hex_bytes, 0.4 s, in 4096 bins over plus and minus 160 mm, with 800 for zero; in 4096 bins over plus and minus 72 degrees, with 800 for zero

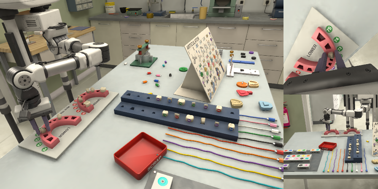R -407 479 563, 1 100 1, -88 2 -48, 26. Base. Camera 531, -3 52 86, 100 5 0

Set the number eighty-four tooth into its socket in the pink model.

8147586107FF8007C4AF5800800800
